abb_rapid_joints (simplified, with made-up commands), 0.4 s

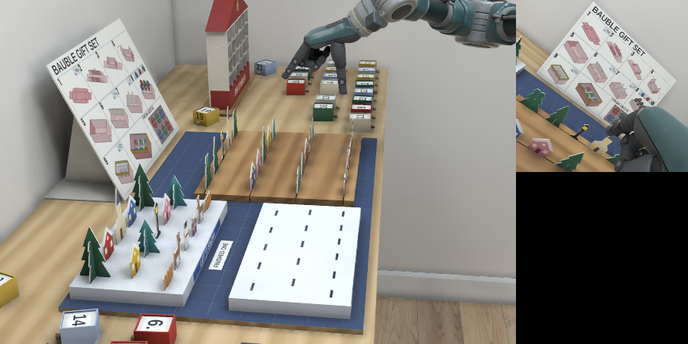R joints 60 65 -48 122 43 -82 54, 555 -253 213, 22 -7 -97, 97 -12 23, 72, tips 15 -12 123, 15 106 124, 6 44 74, -10 40 66, -21 39 59. Torso joints 667. Base. Camera 498 1237 654, 11 -91 -39, -99 -11 -2
MoveAbsJ [60.3,64.6,-48.4,121.9,43.5,-82.0,54.2], v10, fine, tool0;
g_MoveTo 72.0;
Set_thumb [15.1,-12.3,123.0];
Set_index [15.4,105.5,123.8];
Set_middle [5.9,43.9,74.1];
Set_ring [-9.7,40.3,66.1];
Set_little [-21.3,39.1,59.5];
Set_torso [667.4];
Set_base [0.0,0.0,0.0];

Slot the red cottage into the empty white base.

MoveAbsJ [60.9,64.6,-49.0,121.5,48.2,-87.0,59.1], v60, fine, tool0;
g_MoveTo 71.8;
Set_thumb [14.9,-12.0,123.1];
Set_index [15.4,105.6,124.0];
Set_middle [5.8,43.5,74.6];
Set_ring [-9.9,39.9,66.4];
Set_little [-21.2,39.1,59.4];
Set_torso [668.7];
